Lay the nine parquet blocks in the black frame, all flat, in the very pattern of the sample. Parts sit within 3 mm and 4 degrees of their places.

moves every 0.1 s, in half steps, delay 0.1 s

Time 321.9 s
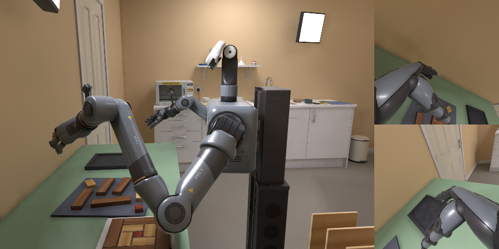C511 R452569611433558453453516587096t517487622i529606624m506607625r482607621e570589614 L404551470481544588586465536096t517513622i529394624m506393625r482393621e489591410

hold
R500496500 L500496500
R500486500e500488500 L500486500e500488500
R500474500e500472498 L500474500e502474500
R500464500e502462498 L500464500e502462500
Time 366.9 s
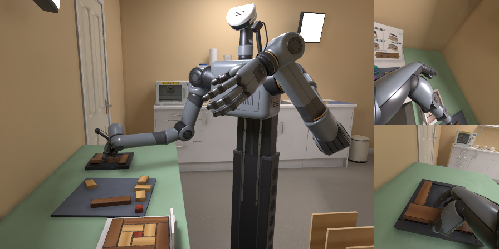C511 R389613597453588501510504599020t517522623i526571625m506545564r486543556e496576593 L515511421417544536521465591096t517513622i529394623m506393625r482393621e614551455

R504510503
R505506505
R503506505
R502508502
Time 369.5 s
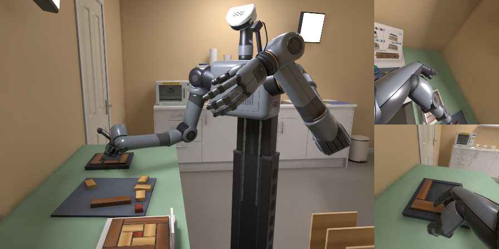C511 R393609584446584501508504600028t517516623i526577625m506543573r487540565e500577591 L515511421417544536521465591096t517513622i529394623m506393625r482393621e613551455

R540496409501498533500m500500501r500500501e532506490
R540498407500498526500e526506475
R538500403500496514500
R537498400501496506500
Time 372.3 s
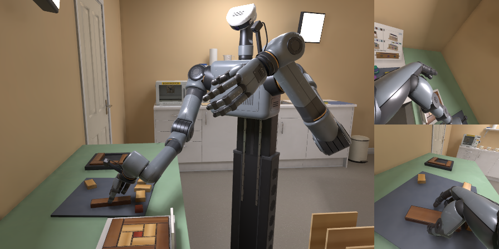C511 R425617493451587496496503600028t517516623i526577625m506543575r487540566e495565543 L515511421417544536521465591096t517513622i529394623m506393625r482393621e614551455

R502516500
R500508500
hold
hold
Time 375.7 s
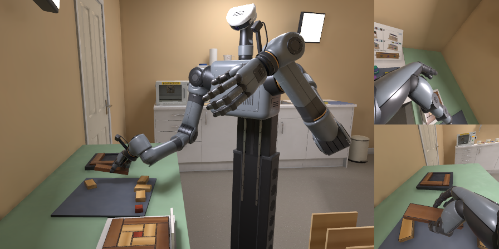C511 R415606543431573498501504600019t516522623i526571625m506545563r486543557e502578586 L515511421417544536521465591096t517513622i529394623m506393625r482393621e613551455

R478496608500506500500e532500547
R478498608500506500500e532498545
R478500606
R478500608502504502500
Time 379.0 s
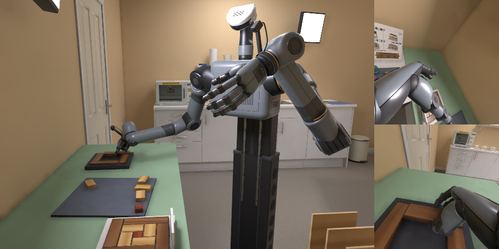C511 R396617635450587503510503599019t516522623i526572625m506545563r486543557e507569622 L515511421417544536521465591096t517513622i529394623m506393625r482393621e613551455

hold
hold
Rt502507499i499492498
Rt500501500i500500501
Rt500499500i500501500
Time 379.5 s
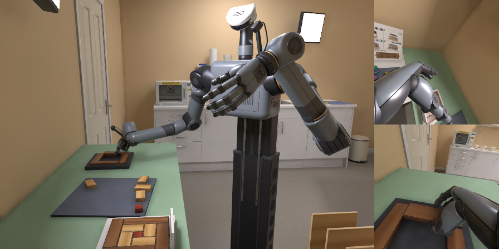C511 R397617635450587502510503599020t516522623i526572625m506545563r486543557e507569622 L515511421417544536521465591096t517513622i529394623m506393625r482393621e614551455

Rt500499500i500502500
Rt500498500i500502499
Rt500497500i500503500
hold
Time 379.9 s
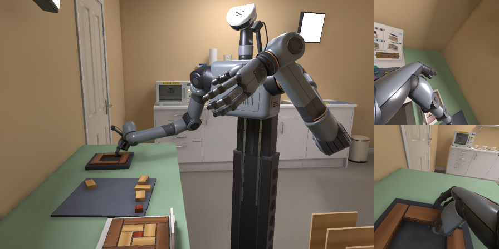C511 R397617635450587503510503599023t516520623i526574625m506545563r486543557e507568622 L515511421417544536521465591096t517513622i529394623m506393625r482393621e613551455

Rm500499503r500499503
R500498500t500497500i500502500m500499507r500498506
R500492500m500499508r500498507
R503484496t501498500m500500506r500499506e501494510
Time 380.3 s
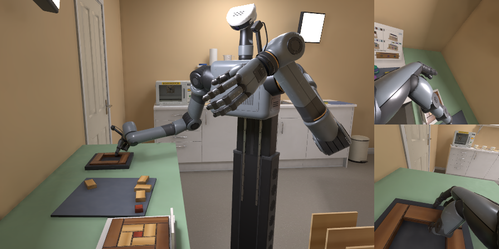C511 R397617635450587503510503599026t516517623i526576625m506544566r487541559e507568622 L515511421417544536521465591096t517513622i529394623m506393625r482393621e613551455

R506476489m500500505r500500504
R508480489
R505490495r500500502
hold
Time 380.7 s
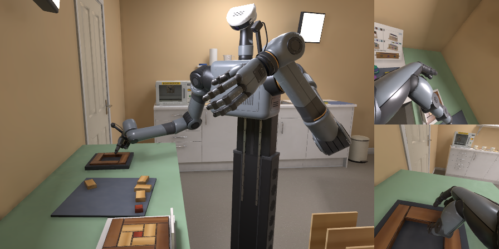C511 R398613634450587503510503599028t517515623i526578625m506543574r487541566e508568623 L515511421417544536521465591096t517513622i529394623m506393625r482393621e613551455

hold
hold
Rt500499500i500501500
Rt500493501i501508501
Rt500483501i502518501
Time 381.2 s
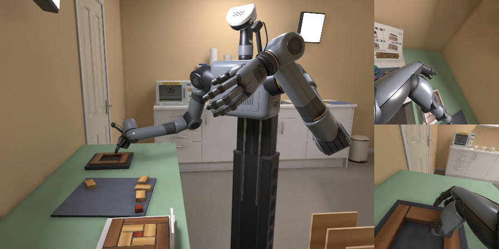C511 R398613634450587503510503599029t517515623i526578625m506543574r487540567e508568623 L515511421417544536521465591096t517513622i529394623m506393625r482393621e613551455

Rt500476499i502523499
Rt500479497i502519497
hold
Rt500494499
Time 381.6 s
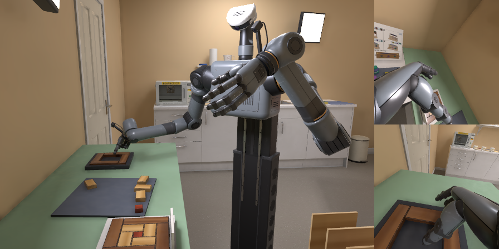C511 R398613634450587503510503599066t517491623i529603624m506543574r487540567e508568623 L515511421417544536521465591096t517513622i529394623m506393625r482393621e613551455

hold
hold
R511496483500494500500t500512502i499490502
R521490465500488502500t500517500i498484501
R532488450501484508500t500517496i499485498
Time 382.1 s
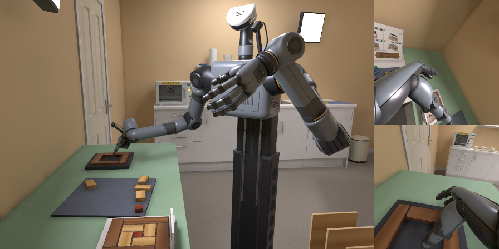C511 R399612632450587502509503600068t517489622i529603624m506543574r487540567e509568623 L515511421417544536521465591096t517513622i529394623m506393625r482393621e613551455

R537486441502480516500t500513491i499489493
R539490437499476522500t500512486i499489486e567494514
R539494441498476526500t500507495i499494496e568488516
R536496447496476526500t501504500i500496500m500500499r500500498e565486511
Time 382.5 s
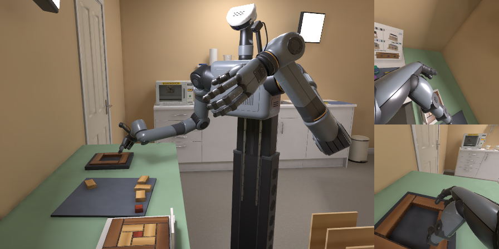C511 R406610619442581494493503600036t517511615i527583618m506543574r487540567e521568625 L515511421417544536521465591096t517513622i529394623m506393625r482393621e613551455

R534498446495474523500t500502496i500498495m500501501r500499500e561484509
R535500440495470518500t500500499i500499498m500501500r500499500e553482514
R538498435496466512500t500503499i500497499m500500498r500500499e544478519
R538498435497464504500t500500498i500499497m500500501r500501500e531476521
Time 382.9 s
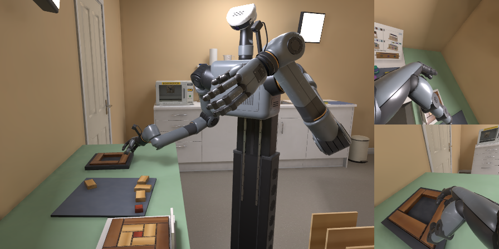C511 R414609606432570479473502596029t517515610i527578612m506544575r487540566e534565627 L515511421417544536521465591096t517513622i529394623m506393625r482393621e613551455

R536498436500464498500t500501499i500498498m500499500e521474523
R536500436502464498500t500498498i500503498m500500501r500500501e513474524
R536502436502464498500t500499500i500501500e508474525
R536502436501464496500t500503500i500497499m500500498r500500499e502478525
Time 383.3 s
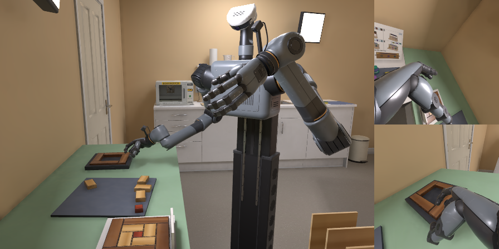C511 R422609591440570462448502586028t517516610i527577611m506543574r487540566e539559632 L515511421417544536521465591096t517513622i529394623m506393625r482393621e614551455

R534502434501464496500t500499500i500500499m500500501r500500501e497480524
R536504434502464498500t500503499i500497499m500500499r500500499e491482521
R536504432503464496500t500506499i499495499m500500497r500500497
R532506436507466491500t500508498i499493498r500500497
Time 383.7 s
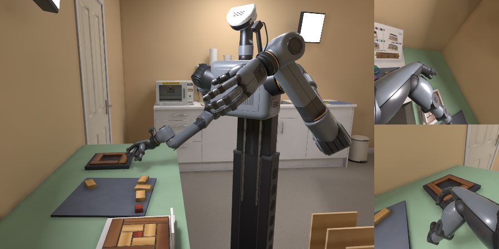C511 R431610576454572449427502569028t517516609i527577610m506544574r487540567e539555636 L515511421417544536521465591096t517513622i529394623m506393625r482393621e613551455

R529506440516470488500t500497499i500503499m500500502r500500501
R526506443520472487500r500500503e441492518
R524506447522476487500e433498513
R526508445524476487500
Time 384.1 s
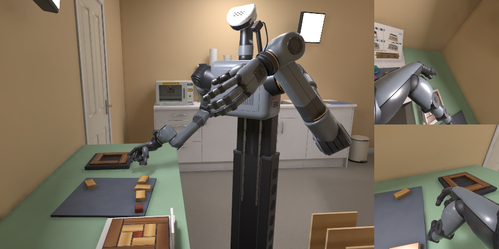C511 R438612562472581448414503551025t517518608i527576609m506543574r487540566e530553640 L515511421417544536521465591096t517513622i529394623m506393625r482393621e613551455

R529510442524476487500
R531514438522476489500
R531516438517478492500
R528518449511484496500e467518477
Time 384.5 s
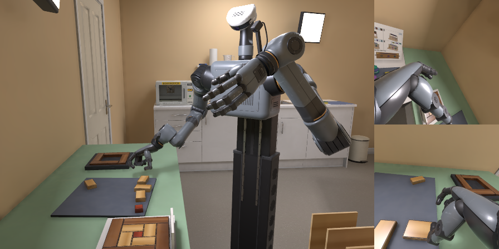C511 R445615551487591460407503535029t517515608i527577609m506544575r487540567e518557638 L515511421417544536521465591096t517513622i529394623m506393625r482393621e613551455

R519516464505488497500
R511508481
hold
hold
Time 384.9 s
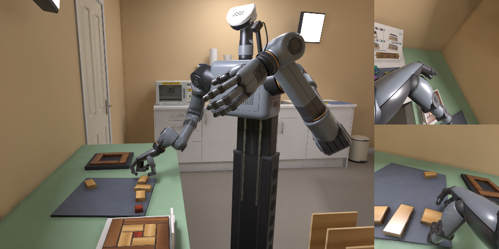C511 R449618542493593464404503527029t517515608i527577609m506544575r487540567e513560634 L515511421417544536521465591096t517513622i529394623m506393625r482393621e614551455

hold
R500510500
R502520500500498500500
R502520500
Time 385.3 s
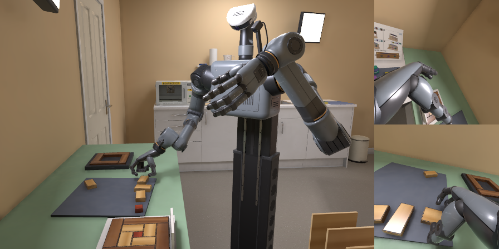C511 R449620542493593464404504527029t517515608i527577609m506544575r487540567e513560634 L515511421417544536521465591096t517513622i529394623m506393625r482393621e614551455

R500514500
R500508502
hold
R500500500
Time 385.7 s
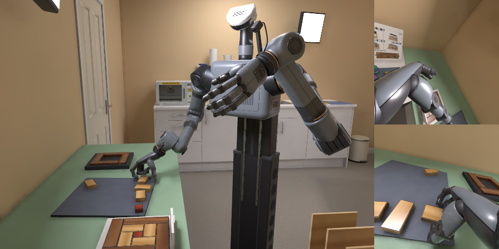C511 R449622543494593463403504526029t517515608i527577609m506544575r487540567e513560634 L515511421417544536521465591096t517513622i529394623m506393625r482393621e614551455

Rt500503500i500497500
Rt500508500i499492500
Rt500507500i500496500
Rt500503499i500497499m500500499r500500499
Rt500498500i500498500m500501500r500499500
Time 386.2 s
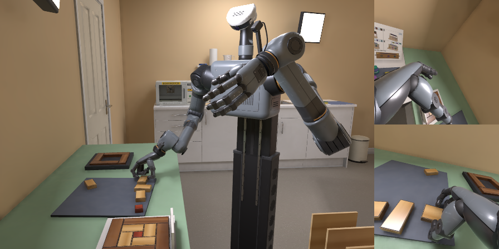C511 R449622543494593463403504526020t517522608i526572609m506544575r487540567e513560634 L515511421417544536521465591096t517513622i529394623m506393625r482393621e614551455

Rt500501500i500495500m500500501r500499500
Rt500502500i500500501m500500501r500500501
Rt500504500r500501500
Rt500502499i500497499m500500499
Rt500504499i499492497m500500497r500500497
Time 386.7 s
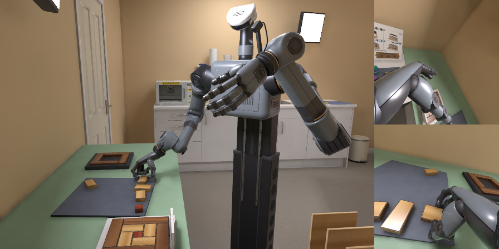C511 R449622543494593463403504526019t517522608i526571610m506544575r487540567e513560634 L515511421417544536521465591096t517513622i529394623m506393625r482393621e614551455

Rt501506498i499489496r500500497
R500492500t501507498m500500497r500500497
R502482500t501509498m500500497r500500497
R500468500m500500497r500500497
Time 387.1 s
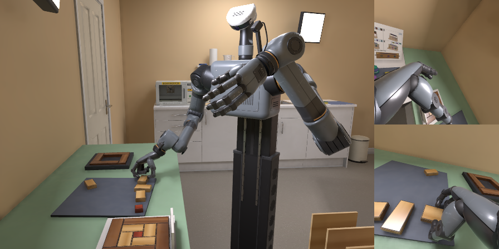C511 R449621542494593463403504526019t517521608i526570609m506544572r487540564e513560634 L515511421417544536521465591096t517513622i529394623m506393625r482393621e614551455

R500462502t501509497m500500497r500500497e493492509
R500472500
R500490500m500500497r500500497
hold
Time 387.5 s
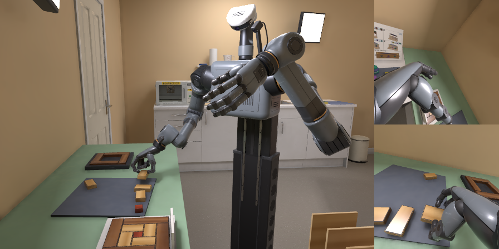C511 R450615543494593463404504526019t517521608i526570609m506544568r487540560e513559636 L515511421417544536521465591096t517513622i529394623m506393625r482393621e613551455

Rt502509497m500500497r500501498
R498498502
R490492515498500500500m500500497r500501499
R481484532496500501500
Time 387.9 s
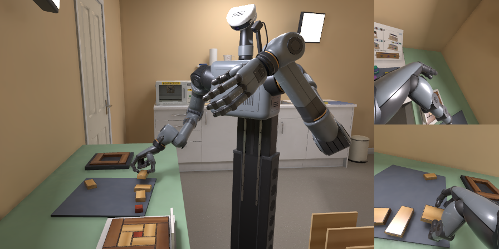C511 R449615543494593463403504526019t517521608i526570609m506544565r487541558e513559636 L515511421417544536521465591096t517513622i529394623m506393625r482393621e613551455

R470480552487498504500
R462480567479498505500m500501499r500501499e527440552
R459484571473498508500e540442546
R460488569468498510500
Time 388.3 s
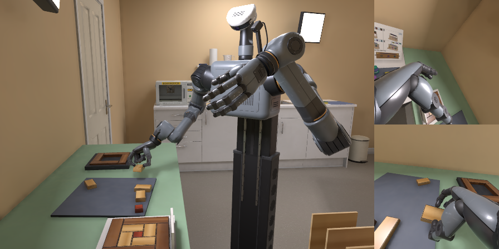C511 R442611554492588453403504524020t517521608i526570609m506545563r487542557e516550644 L515511421417544536521465591096t517513622i529394623m506393625r482393621e613551455

R459490573469498508500
R454490578473496506500
R449492584483496504500
R445494589494496501500
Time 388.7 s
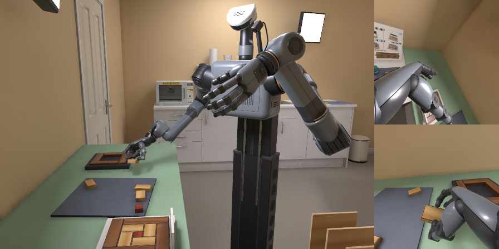C511 R433608570490575435402505520020t517521608i526570609m506545563r486543557e525541649 L516511421417544536521465591096t517513622i529394623m506393625r482393621e613551455

R443498589500494500500
R443500587500494500500
R445502587502494500500
R447504585504494499500
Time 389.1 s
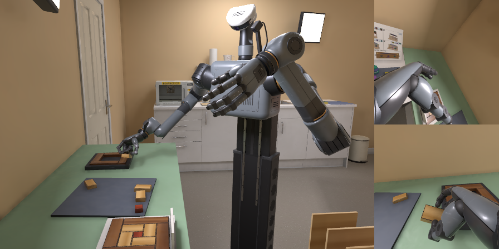C511 R420608589494575434401505516020t517521608i526570609m506545563r486543557e518531654 L515511421417544536521465591096t517513622i529394623m506393625r482393621e613551455

R449504575516494498500
R454506568529494496500
R459508561533496495500
R460510555533496497500
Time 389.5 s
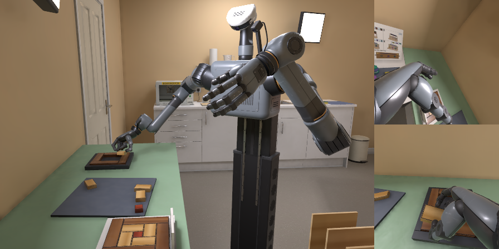C511 R410610606499584445401506511020t517521608i526570609m506545563r486543557e506520656 L515511421417544536521465591096t517513622i529394623m506393625r482393621e613551455

R462514553529496498500
R466518552523496497500
R474518543514496498500
R479516533
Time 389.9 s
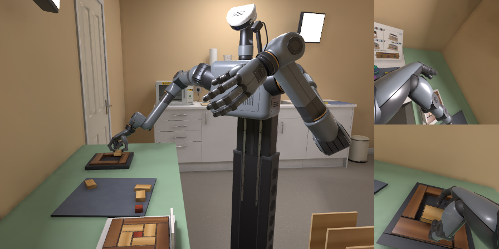C511 R402613618502592462401506509020t517521608i526570609m506545563r486543557e494513653 L515511421417544536521465591096t517513622i529394623m506393625r482393621e613551455

R489510517
hold
hold
hold
